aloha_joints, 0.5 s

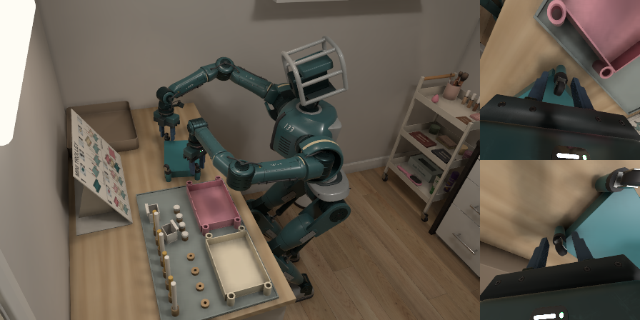R joints 113 28 -127 67 -61 76 156, 582 -240 59, 1 0 -100, -79 62 -1, 45. L joints 93 14 -87 85 -87 93 -160, 471 3 55, 0 -1 -100, 78 63 -1, 45. Torso joints 250. Base. Camera 589 1209 1049, -19 -77 -61, -98 19 7
[1.628, 0.239, -1.527, 1.481, -1.518, 1.620, -2.786, 0.40, 1.981, 0.497, -2.215, 1.164, -1.059, 1.333, 2.726, 0.41, 0.250, 0.000, 0.000, 0.000]

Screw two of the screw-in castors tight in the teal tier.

[1.637, 0.241, -1.540, 1.481, -1.508, 1.608, -1.614, 0.40, 1.927, 0.521, -2.102, 1.154, -1.147, 1.387, 1.669, 0.41, 0.250, 0.000, 0.000, 0.000]
